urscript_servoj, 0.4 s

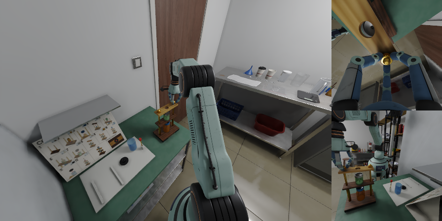R joints 35 39 66 3 71 24, 512 -347 290, 1 0 -100, 50 -86 1, 20, tips 0 -18 146, 16 8 146, -16 9 146. Torso joints 319. Base. Camera 33 154 781, 58 -51 -64, -66 -75 0
servoj([0.6042, 0.6877, 1.1461, 0.0508, 1.2388, 0.4227])
rq_move(218)
set_thumb([0.000, -0.018, 0.146])
set_index([0.016, 0.008, 0.146])
set_middle([-0.016, 0.009, 0.146])
set_torso([0.319])
set_base([0.000, 0.000, 0.0000])

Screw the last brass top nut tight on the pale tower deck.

servoj([0.6040, 0.6924, 1.1377, 0.0471, 1.2473, 1.2728])
rq_move(245)
set_thumb([0.000, -0.005, 0.140])
set_index([-0.003, -0.001, 0.136])
set_middle([-0.001, -0.002, 0.137])
